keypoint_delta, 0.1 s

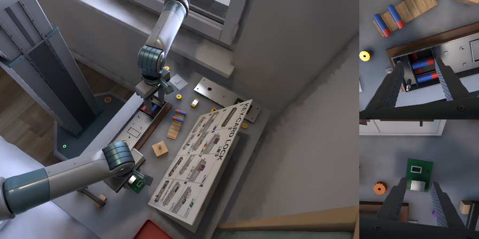R -131 810 165, 0 100 0, -61 0 -79, 46. L -60 769 461, 0 100 0, -64 0 -77, 59. Base. Camera 852, 5 89 45, 100 -5 0

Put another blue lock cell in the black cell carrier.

R500500500 L541496499474500527526500473 B500500500
